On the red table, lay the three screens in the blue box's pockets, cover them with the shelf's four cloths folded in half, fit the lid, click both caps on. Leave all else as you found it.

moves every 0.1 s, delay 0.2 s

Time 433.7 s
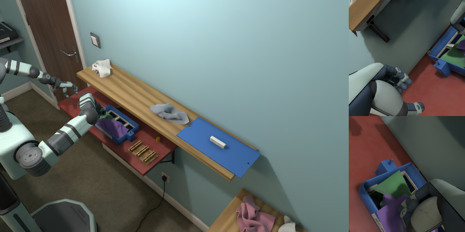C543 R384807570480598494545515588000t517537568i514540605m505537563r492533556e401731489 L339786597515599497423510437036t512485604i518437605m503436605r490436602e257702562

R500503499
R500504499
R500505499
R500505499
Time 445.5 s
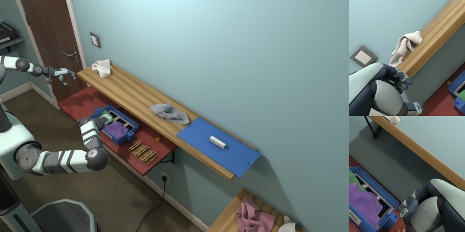C543 R411772520492592539556471578000t517537568i515540604m505537563r492533556e428723420 L349749584531594515433533433036t512485604i518437605m503436605r490436602e251695552

R501497498 L500495499e501502503
Le501502503
hold
hold
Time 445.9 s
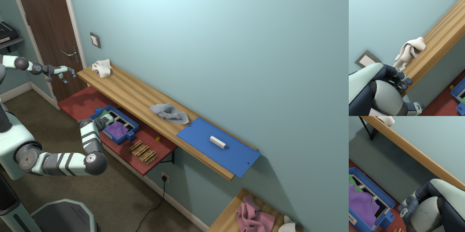C543 R413770518493591540556471577000t517537568i515540604m505537563r492533556e427724416 L350745583532593516434534433036t512485604i518437605m503436605r490436602e251694552

hold
hold
R499499500
R498499501 L498500499
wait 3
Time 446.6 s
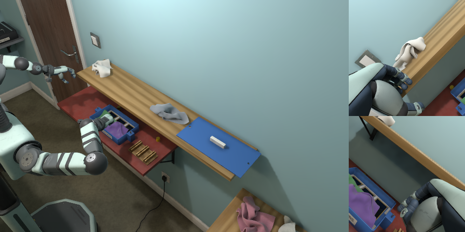C543 R413770518492591540556471578000t517537568i515540604m505537563r492533556e427723416 L350745583532593516434534433036t512485604i518437605m503436605r490436602e251695553

Ri500499500
Rt500500506i499506502m500500503r500500501
Rt499493524i499523504m499501517r500499511
Rt497473535i501536502m498518535r499509533
Rt496457529i502540499m498546538r497540545
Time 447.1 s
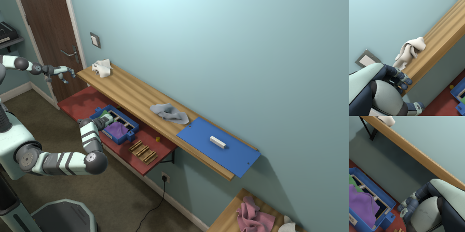C543 R413770518493591540556471578000t517537569i514541605m505537563r492533556e427723416 L350745583532593516434534433036t512485604i518437605m503436605r490436602e251695553

Rt497461514i504528497m499545525r498554534
Rt498475501i503518496m500532508r499541515
Rt499489498m500517500r500524500
Rr500511498
